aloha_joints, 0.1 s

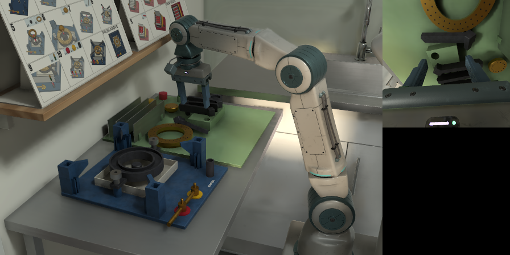R joints -9 12 -28 79 -3 93 83, 486 -136 96, -7 -13 -99, 98 -20 -5, 70. Torso joints 107. Base. Camera 58 1060 623, 31 -84 -43, -94 -34 -1
[-0.157, 0.202, -0.487, 1.375, -0.054, 1.618, 1.444, 0.63, 0.107, 0.000, 0.000, 0.000]

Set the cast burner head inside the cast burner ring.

[-0.067, 0.212, -0.509, 1.366, -0.059, 1.564, 1.235, 0.63, 0.107, 0.000, 0.000, 0.000]
